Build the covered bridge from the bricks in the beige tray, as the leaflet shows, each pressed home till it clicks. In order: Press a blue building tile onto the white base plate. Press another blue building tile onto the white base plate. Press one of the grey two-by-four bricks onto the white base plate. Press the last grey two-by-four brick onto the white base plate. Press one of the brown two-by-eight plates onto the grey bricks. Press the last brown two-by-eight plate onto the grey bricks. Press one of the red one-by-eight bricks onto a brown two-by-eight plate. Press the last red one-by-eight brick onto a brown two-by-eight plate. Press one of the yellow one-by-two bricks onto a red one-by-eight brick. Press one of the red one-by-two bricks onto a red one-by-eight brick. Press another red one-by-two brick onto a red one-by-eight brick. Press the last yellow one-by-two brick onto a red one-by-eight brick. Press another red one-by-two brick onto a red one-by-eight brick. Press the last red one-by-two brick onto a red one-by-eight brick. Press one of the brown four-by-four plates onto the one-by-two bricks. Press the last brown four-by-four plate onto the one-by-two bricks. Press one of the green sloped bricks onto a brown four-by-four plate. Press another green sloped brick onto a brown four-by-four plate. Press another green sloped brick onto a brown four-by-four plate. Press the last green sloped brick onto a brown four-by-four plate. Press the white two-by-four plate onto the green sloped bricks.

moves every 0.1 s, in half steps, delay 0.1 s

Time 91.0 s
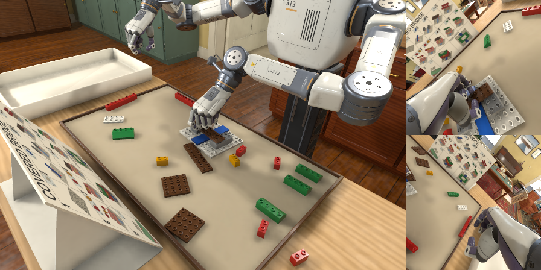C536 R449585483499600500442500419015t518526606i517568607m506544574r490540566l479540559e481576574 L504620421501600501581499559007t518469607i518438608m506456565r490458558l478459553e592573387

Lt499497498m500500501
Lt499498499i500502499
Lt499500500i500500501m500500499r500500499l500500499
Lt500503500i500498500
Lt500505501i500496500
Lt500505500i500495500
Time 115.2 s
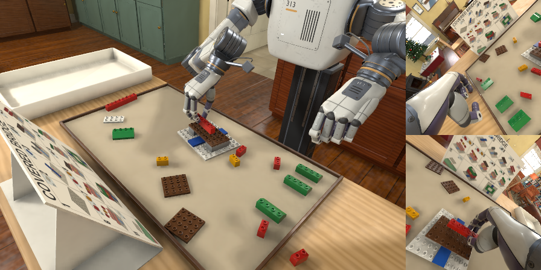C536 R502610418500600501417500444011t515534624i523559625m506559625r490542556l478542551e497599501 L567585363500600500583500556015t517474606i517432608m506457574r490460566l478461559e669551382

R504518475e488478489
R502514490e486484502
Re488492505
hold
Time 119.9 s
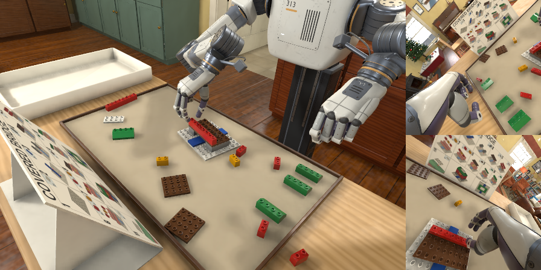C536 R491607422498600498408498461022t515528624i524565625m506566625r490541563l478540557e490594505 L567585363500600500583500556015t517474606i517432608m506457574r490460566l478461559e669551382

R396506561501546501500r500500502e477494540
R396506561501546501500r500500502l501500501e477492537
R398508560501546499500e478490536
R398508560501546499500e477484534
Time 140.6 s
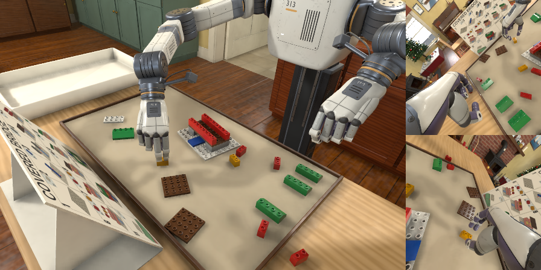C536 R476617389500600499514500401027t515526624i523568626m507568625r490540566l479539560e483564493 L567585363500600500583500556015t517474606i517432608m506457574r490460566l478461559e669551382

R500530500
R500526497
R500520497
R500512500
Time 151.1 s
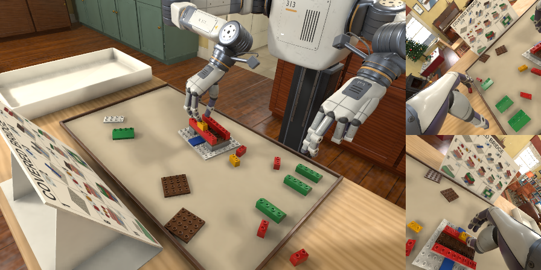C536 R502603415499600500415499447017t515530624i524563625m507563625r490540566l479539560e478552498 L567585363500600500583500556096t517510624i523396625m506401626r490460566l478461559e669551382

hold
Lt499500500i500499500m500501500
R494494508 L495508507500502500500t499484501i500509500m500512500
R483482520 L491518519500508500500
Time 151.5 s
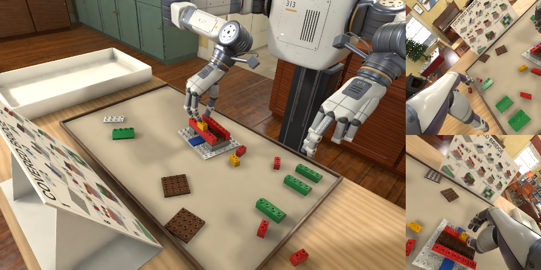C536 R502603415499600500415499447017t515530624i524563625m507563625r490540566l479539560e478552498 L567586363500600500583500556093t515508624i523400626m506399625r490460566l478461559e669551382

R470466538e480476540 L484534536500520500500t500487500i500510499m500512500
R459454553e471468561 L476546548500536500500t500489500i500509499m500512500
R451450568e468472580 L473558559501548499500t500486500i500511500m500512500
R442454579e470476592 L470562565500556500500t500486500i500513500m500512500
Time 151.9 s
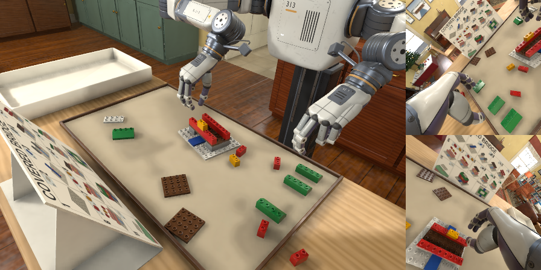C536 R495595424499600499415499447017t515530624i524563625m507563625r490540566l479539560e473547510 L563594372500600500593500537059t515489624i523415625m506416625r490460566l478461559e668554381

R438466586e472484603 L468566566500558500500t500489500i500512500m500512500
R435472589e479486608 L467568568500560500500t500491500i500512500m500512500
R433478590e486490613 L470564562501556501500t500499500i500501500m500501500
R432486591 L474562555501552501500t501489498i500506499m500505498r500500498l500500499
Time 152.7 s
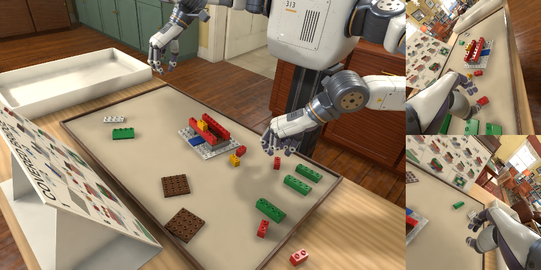C536 R469587460500600500415500447017t515530624i524563625m507563625r490540566l479539560e469545554 L554616390500600500597500476027t515474624i523432625m506431625r490460566l479461559e659563379

R442490579e525496593 L500506500t500501500i500501500m500501500r500499500l500500501
R457494557 L500504500t500504501r500500501l500500501
R476498533
L500500497
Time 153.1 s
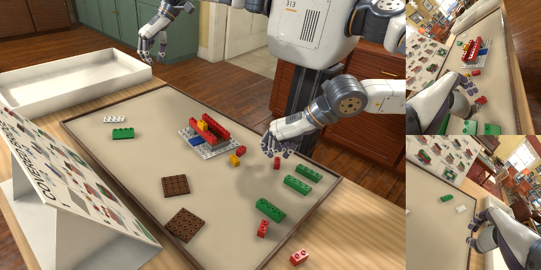C536 R460585472500600500415500447017t515530624i524563625m507563625r490540566l479539560e473544569 L554617390500600500597500476025t515473624i523433625m506433625r490460566l478461560e658563379

hold
R500500500
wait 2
L500502500
L500510500
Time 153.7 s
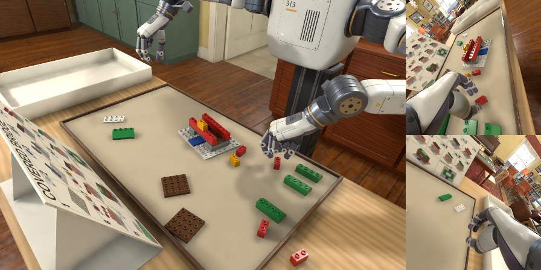C536 R459585473500600500415500447017t515530624i524563625m507563625r490540566l479539560e473544569 L554617390500600500597500476026t515474624i523433625m506433625r490460566l478461560e658563379

L500520500
L501526499
L501526499
L501520499
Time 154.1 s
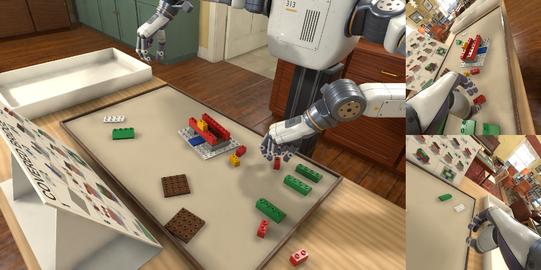C536 R459585473500600500415500447017t515530624i524563625m507563625r490540566l479539560e473544569 L554621390500600500597500476026t515474624i523433625m506432625r490460566l478461560e658564379

L500512500
L500506500
hold
hold
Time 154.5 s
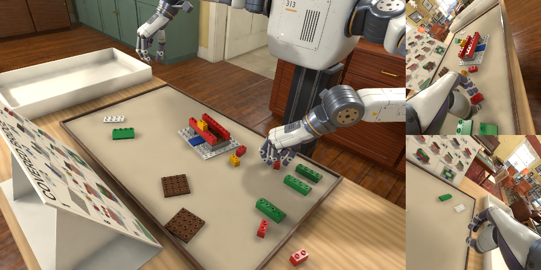C536 R460585473500600500415500447017t515530624i524563625m507563625r490540566l479539560e473544569 L554623390500600500597500476026t515474624i523433625m506432625r490460566l478461560e658565379

hold
Lt500495500i500504500m500504500
hold
Lt500495500i500505500m500505500
Lt500495500i500505500m500505500
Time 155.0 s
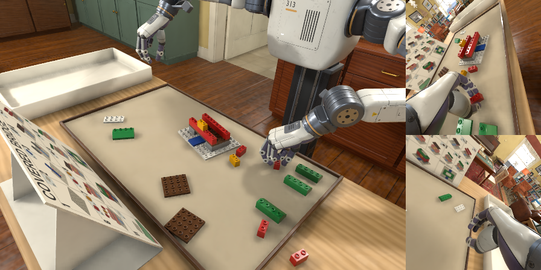C536 R460585473500600500415500447017t515530624i524563625m507563625r490540566l479539560e473544569 L554623390500600500597500476017t515469624i523437625m506436625r490460566l478461560e658565379

Lt500496500i500505500m500504500
Lt500495500i500505500m500505500
Lt500497499i500502499m500501499
Lt501490497i499504498m500504498r500500498l501500498
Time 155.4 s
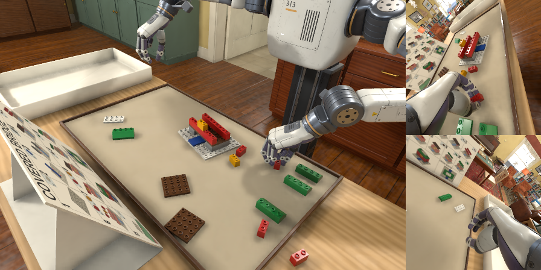C536 R459585473500600500415500447017t515530624i524563625m507563625r490540566l479539560e473544569 L554623390500600500597500476013t515468625i524440626m506440626r490460566l478461560e658565379

Lt501484494i499507497m500506497r500500497
Lt501482494m500507497l501500497
Li499509497m499508497r500500497l501500497
Lr500500497
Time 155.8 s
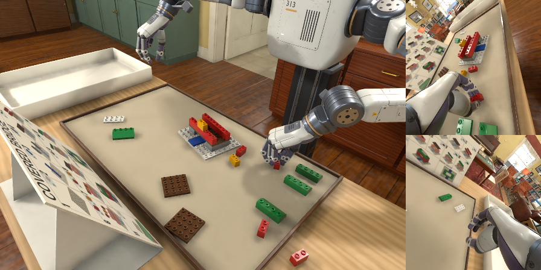C536 R460585473500600500415500447017t515530624i524563625m507563625r490540566l479539560e473544569 L554623390500600500597500476011t515466624i524440625m506440625r490460563l479461557e658565379

Lr500500497l501500497
Lt502484494r500500497
hold
L500498500r500499497l500500498
L500488500
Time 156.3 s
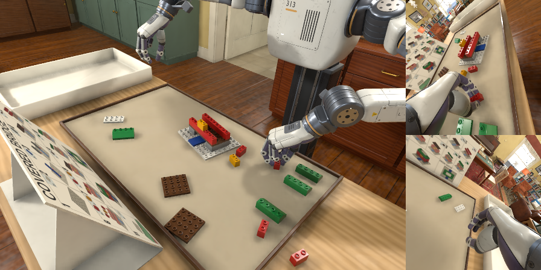C536 R460585473500600500415500447017t515530624i524563625m507563625r490540566l479539560e473544569 L554623390500600500597500476010t515466624i524440625m506440625r491460559l480461553e658565379

L499472501500498500500
L494452503500492500500r499499498l500499499
L486438505500482500500
L458438513500470500500
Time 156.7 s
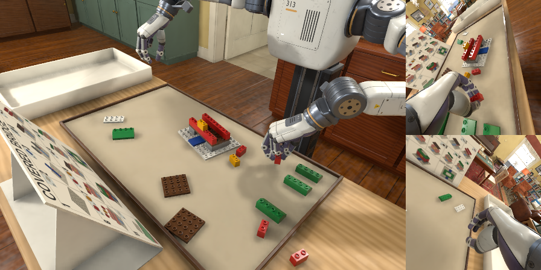C536 R460585473500600500415500447017t515530624i524563625m507563625r490540566l479539560e473544569 L553615390500600500598500481010t515466624i524440625m506440625r490459557l479460552e658563379

L429446523500460500500
L409456534500456500500r500498499l500499499e402504478
L402460535500454500500
L401464533500454500500
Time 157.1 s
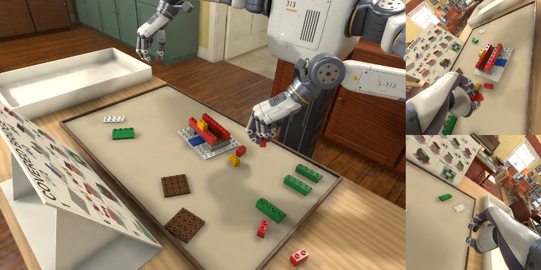C536 R459585473500600500415500447017t515530624i524563625m507563625r490540566l479539560e473544569 L538605396500600500600500510010t515466624i524440625m506440625r490457556l478459551e641563375

L401468533500454500500
L402474535500454500500
L402484535499454501500
L412504531499458501500
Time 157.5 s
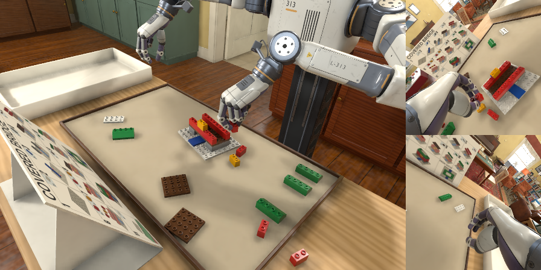C536 R460585473499600500415500447017t515530624i524563625m507563625r490540566l479539560e473544569 L518600402500600500592500540010t515466624i524440625m506440625r490457556l478459551e615565376

L431522525500464500500e407506528
L461534514500474500500
L486534505499486501500
L500528500
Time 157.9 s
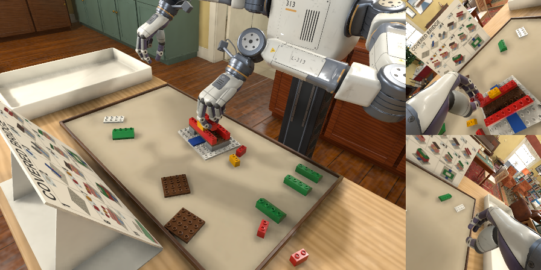C536 R459585473500600500415500447017t515530624i524563625m507563625r490540566l479539560e473544569 L509606406500600500582500557010t515466624i524440625m506440625r490457556l478459551e603567380

L501516499
L500506500500500500500
hold
hold
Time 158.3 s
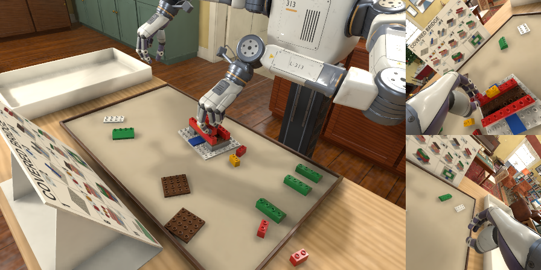C536 R459585473500600500415500447017t515530624i524563625m507563625r490540566l479539560e473544569 L509608406500600500582500557010t515466624i524440625m506440625r490457556l478459551e603568381

L500500500
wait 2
L503506500
L503510500500502500500
L504512499
L503508497501502501500
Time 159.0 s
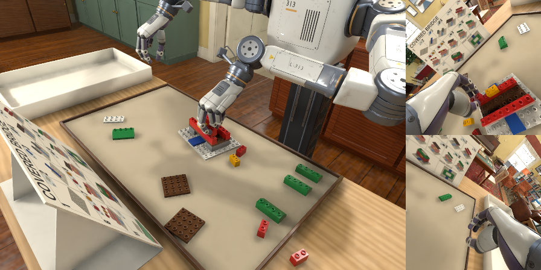C536 R459585473500600500415500447017t515530624i524563625m507563625r490540566l479539560e473544569 L509609406500600500583500556010t515466624i524440625m506440625r490457556l478459551e603569381

L501506499
hold
hold
hold
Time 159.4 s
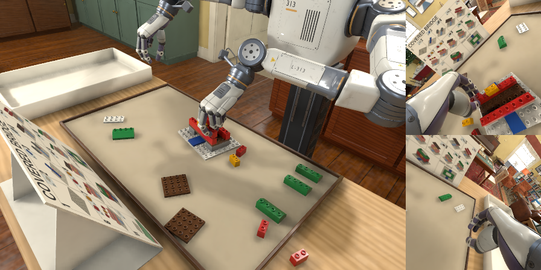C536 R460585473500600500415500447017t515530624i524563625m507563625r490540566l479539560e473544569 L509610406499600500583500556010t515466624i524440625m506440625r490457556l478459551e604569380

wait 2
L500502497
L497502497
L496502496
L499502496
L504500499
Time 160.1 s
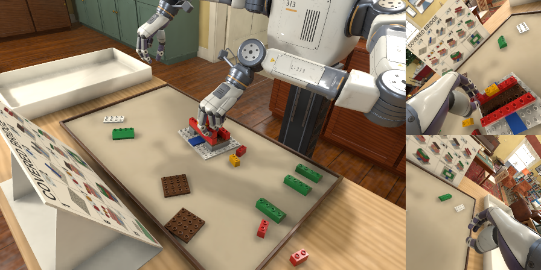C536 R460585473500600500415500447017t515530624i524563625m507563625r490540566l479539560e473544569 L509610405500600500583500556010t515466624i524440625m506440625r490457556l478459551e604569381

L507500502
L505500506t502484495i498509497m500508496l500499500
L498500504
L494502503
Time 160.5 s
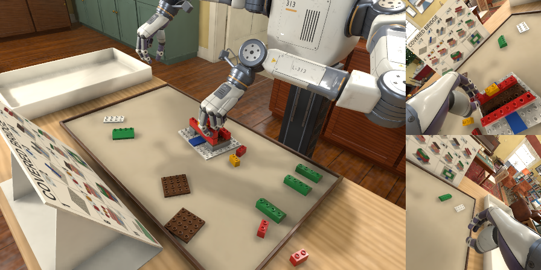C536 R460585473500600500415500447017t515530624i524563625m507563625r490540566l479539560e473544569 L510610405499600500583500556010t516466624i524440625m506440625r490457556l478458551e605569380

L494506500
L499512499
L500516497
L500518497
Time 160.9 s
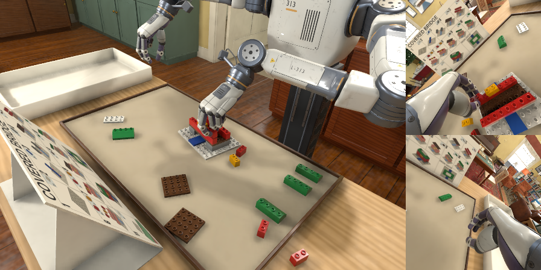C536 R460585473499600500415500447017t515530624i524563625m507563625r490540566l479539560e473544569 L509610406499600500583500556010t515466624i523441625m506441624r490457556l478458551e604570381

L500514497
hold
L500510497
L500506497
L500504497
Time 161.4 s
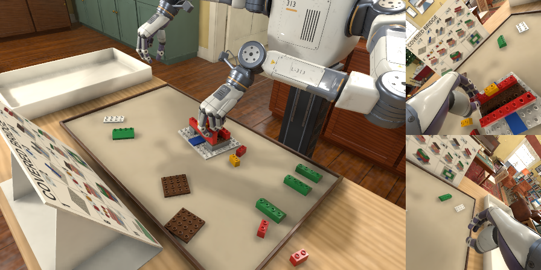C536 R460585473499600500415499447017t515530624i524563625m507563625r490540566l479539560e473544569 L509611406499600500583501556010t515466624i523441625m506441624r490457556l478458551e605570381

hold
hold
R490500509 Lt501491498i499504499m500503499
R476500521 L500502497t500501500i500501500m500501500
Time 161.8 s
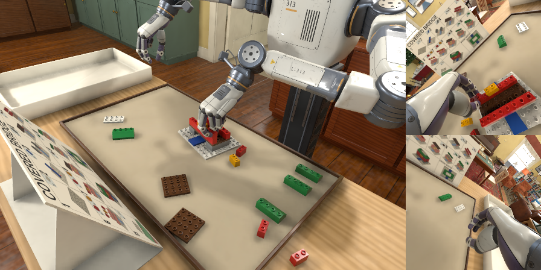C536 R459585473499600500415500447017t515530624i524563625m507563625r490540566l479539560e474544570 L509611405499600500583500556011t516467624i523441625m506441624r490457556l478458551e605570381

R461500538 L499500499t500502500i500498500m500498500
R451500547 L499498499t500504500i500496500m500496500
R445500555 L500490500t500506500i500492500m500492500r500501502l500501501
R443500559 L501478499t500506499r500504504l501503503
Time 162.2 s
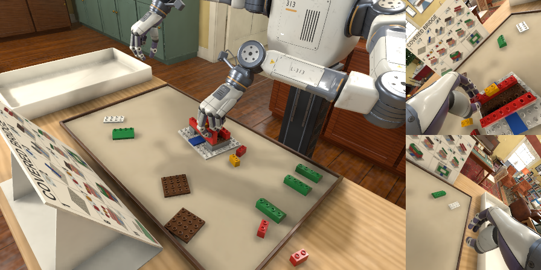C536 R450585482500600500415500447017t515530624i524563625m507563625r490540566l479539560e478545578 L509610405500600500583500556020t516471625i523437625m506436624r490457556l478458551e604570381

R454500550 L504466499t500503500r500501505l500501504
R467500535 L509460498500502500500r500501503l501501503
R484500515 L521468497500520500500r500499505l501501506
L536480495500540500500m500500501e552478480
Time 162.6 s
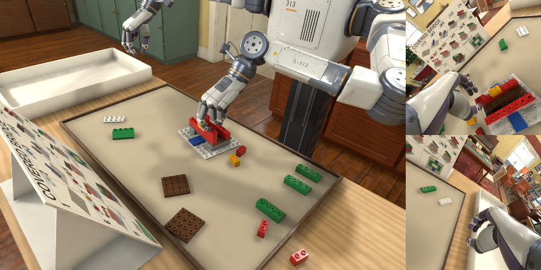C536 R443585489500600500415500447017t515530624i524563625m507563625r490540566l479539560e481546584 L511603405499600500585500552027t515474625i523432625m506432625r490459561l479461556e606567379

R500500500 L547492493500554500500
L553496493500560500500r500500502
R500500500 L553500493500562500500
L553506493500564500500r500501501
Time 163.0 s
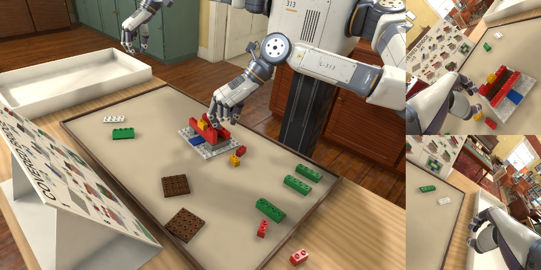C536 R443585489499600500415500447017t515530624i524563625m507563625r490540566l479539560e481546584 L521602404500600500599500516027t515474625i523432625m506432626r490459565l479461559e621564375

L548514494500564500500r500501501
L546522494501562499500
L533532495501562499500
L520542495500562500500
